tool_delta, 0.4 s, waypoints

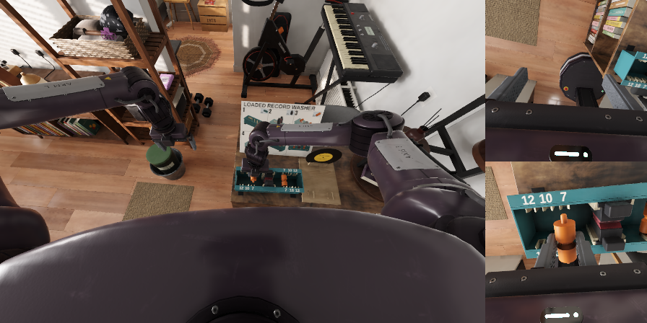R 53 710 292, 0 100 1, 100 0 -4, 27. L -254 556 344, 0 100 0, 100 0 5, 110. Base. Camera 1607, 0 89 45, 100 0 0

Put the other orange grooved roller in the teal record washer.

R500500525500500500473 L500500500500500500500 B500500500
